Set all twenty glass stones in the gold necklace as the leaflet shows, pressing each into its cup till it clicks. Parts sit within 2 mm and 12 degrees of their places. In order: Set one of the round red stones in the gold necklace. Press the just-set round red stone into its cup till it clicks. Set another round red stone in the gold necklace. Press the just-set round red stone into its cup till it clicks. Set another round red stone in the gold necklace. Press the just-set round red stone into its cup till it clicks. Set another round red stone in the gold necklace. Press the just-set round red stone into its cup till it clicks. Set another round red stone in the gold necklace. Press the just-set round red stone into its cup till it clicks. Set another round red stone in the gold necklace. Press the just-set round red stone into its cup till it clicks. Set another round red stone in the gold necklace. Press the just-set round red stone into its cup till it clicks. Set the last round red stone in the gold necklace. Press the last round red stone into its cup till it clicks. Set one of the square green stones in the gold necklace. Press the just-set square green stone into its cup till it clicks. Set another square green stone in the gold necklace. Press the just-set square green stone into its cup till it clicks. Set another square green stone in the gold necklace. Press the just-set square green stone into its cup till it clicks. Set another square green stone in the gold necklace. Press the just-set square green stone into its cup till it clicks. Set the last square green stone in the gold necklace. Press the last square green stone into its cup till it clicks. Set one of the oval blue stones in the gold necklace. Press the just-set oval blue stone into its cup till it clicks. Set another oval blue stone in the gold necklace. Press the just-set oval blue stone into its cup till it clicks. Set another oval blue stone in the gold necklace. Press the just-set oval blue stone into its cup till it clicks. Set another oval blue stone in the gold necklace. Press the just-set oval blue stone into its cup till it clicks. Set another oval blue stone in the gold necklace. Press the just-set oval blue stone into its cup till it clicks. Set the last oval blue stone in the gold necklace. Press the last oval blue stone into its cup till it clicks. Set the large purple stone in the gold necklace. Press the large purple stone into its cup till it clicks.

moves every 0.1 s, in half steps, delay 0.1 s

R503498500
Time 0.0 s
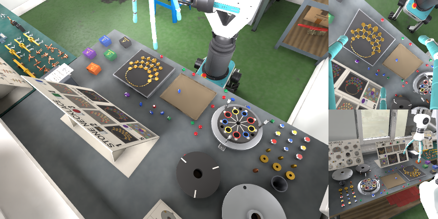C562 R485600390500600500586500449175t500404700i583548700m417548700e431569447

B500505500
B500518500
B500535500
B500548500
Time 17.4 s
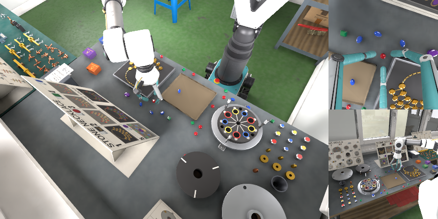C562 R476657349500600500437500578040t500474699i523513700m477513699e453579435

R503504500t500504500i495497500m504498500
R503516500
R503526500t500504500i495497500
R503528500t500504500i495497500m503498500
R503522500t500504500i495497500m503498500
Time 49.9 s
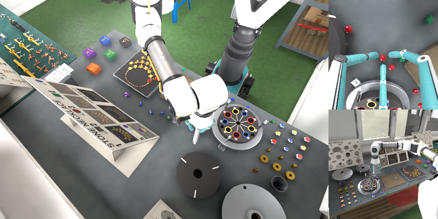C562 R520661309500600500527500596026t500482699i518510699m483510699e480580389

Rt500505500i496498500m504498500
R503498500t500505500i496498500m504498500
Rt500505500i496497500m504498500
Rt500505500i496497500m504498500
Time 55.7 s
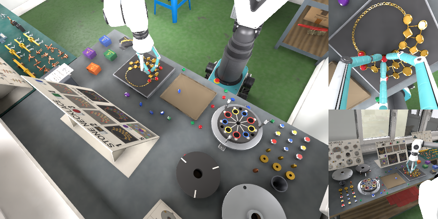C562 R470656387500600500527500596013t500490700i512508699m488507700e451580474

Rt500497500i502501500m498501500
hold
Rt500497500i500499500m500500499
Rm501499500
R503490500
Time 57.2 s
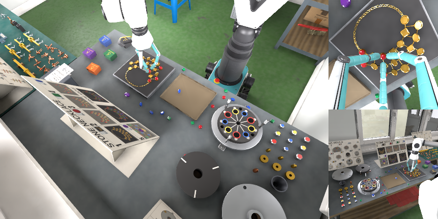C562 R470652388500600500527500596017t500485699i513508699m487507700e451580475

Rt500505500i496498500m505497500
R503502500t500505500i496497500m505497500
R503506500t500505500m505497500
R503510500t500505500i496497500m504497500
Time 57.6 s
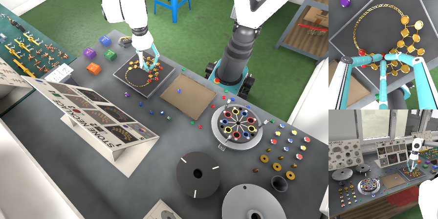C562 R470653388500600500527500596004t500492699i508505699m493504700e451580475

R503512500t500504500i496498500m503498499
Ri496497500
Rt500508496i491495496m511493495
hold
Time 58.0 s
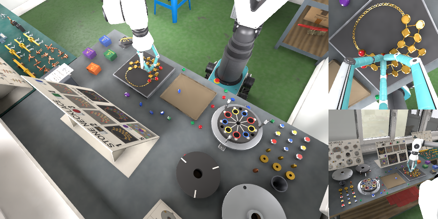C562 R470654388500600500527500596000t500495700i506503700m495504700e451580475

hold
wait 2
R507494490500492500500t500504499i494496497m508495497
R519486476500484500500t500494500i503502499m498501499
R539480451500476500500t500482501i513507500m486507500
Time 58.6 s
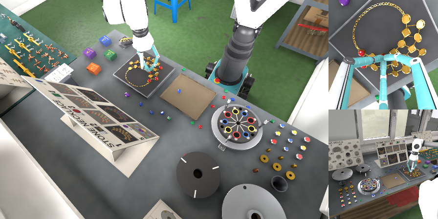C562 R470654388500600500526500596000t500496699i506504699m495503700e451580474

R556476428500470500500t500479500i516509500m482510500
R570476410500466500500t500486500e495482392
R579480399500464500500e499482378
R586484391500462500500m498501500e507482368
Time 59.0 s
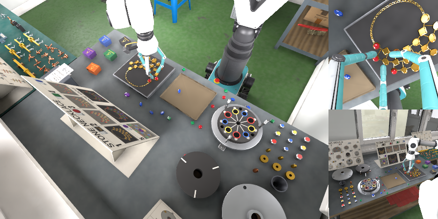C562 R477651379500600501512499599037t500475699i521513699m479512699e450578463

R588490390500462500500e514486368
R588494390498460501500e521490367
R588496390497462500500e527496373
R588496390497462500500e536496371
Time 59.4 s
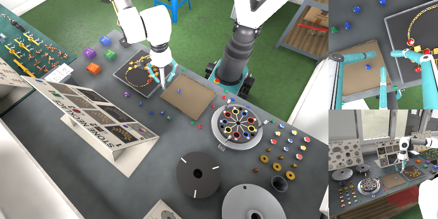C562 R490650361500600501491499600040t500474699i523514699m477513699e452575441

R588498390499462498500
R588500390499460498500
R588504390498460501500
R588508390498462501500
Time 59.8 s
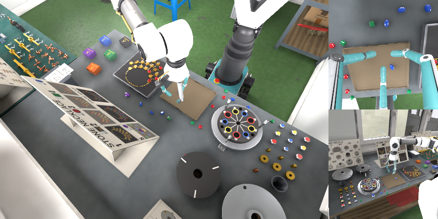C562 R503650344500600501471499596040t500474699i523514699m477513699e459574420

R586512391498462501500
R582518396497462500500
R576522404497464500500
R561526425497468500500
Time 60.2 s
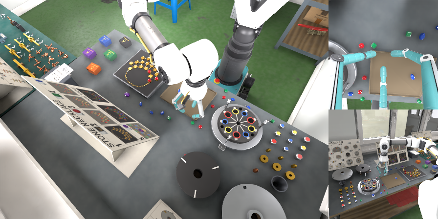C562 R516652327500600501451499587040t500474699i523514699m477513699e469576402

R545528447497472500500
R526520471
hold
hold
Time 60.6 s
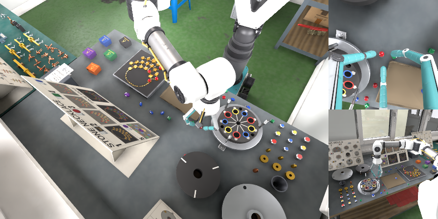C562 R524656317500600501438500578040t500474699i523514699m477513699e477579392

R504500499500498500500
hold
R503498500
hold
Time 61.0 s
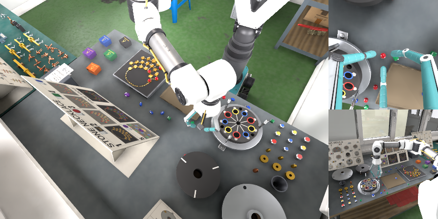C562 R525657316500600500437500577040t500474699i523514699m477513699e478579392

R501500502t500502500i498499500m502498500
R503510500t500504500i496498500m504497500
R503522500t500504500i496498500
R503528500t500504500i496498500m504498500
R503526500t500504500i496497500m504498500e502510499
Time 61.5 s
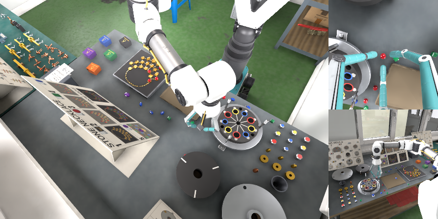C562 R525658316500600500437500577032t500478699i520512699m481511699e478580392

R503518500t500504500i496497500m504498500
Rt500504500i496498500m504498500
Rt500504500i496498500m504498500
Rt500504500i496498500m504498500
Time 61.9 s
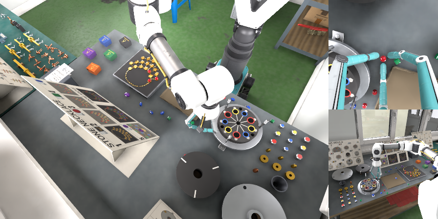C562 R525662316500600500437500577022t500483699i515509699m486508699e478581391

R501496502t500504500i496498500m504498500
Rt500504500i496497500m504497500
Rt500504500i496497500m504497500
Rt500502500i497498499m503498499
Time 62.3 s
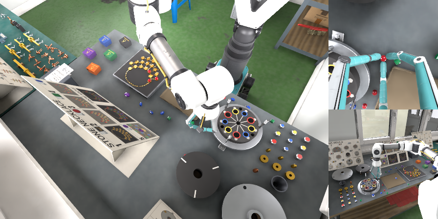C562 R525662316500600500437500577013t500487699i512507700m489506700e478581391

Rt500505498i493496497m507496497
hold
hold
hold
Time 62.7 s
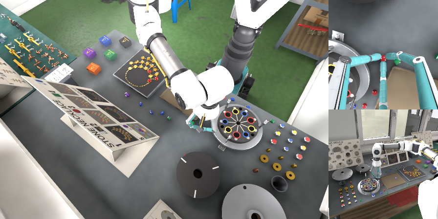C562 R525662316500600500437500577011t500488699i511506700m490506700e478581391

R503490500
R501482502t500503499i495497498m505497498
R498468507
R489458518i495498498m504498498
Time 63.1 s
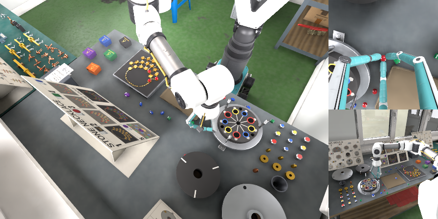C562 R525660316500600500437500577011t500488699i511506700m490506700e478580391

R471452539i496498498
R452452563t500503499
R433456587
R421460601
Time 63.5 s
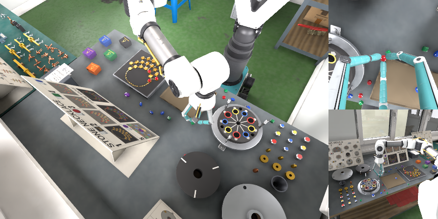C562 R520654322500600500437500577012t500488699i511507699m490506699e474577396

R417468609
R413474612
R413480614e439494625
R413482614
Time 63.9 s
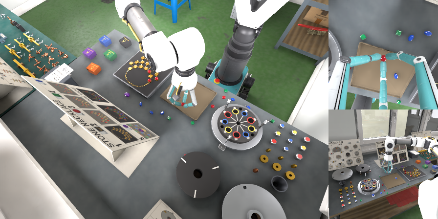C562 R506649339500600499437501577012t500488699i511507699m490506699e462575413

R413486614
R413490614m503498499
R413492614
R413494614
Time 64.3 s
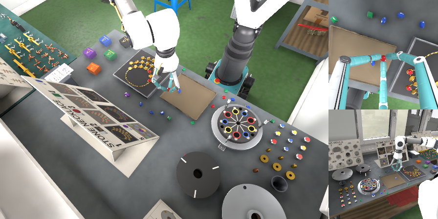C562 R492647356500600500437501577012t500488699i511507699m490506699e454575434

R413496614e485508641
R413500614
R411502616
R413506614
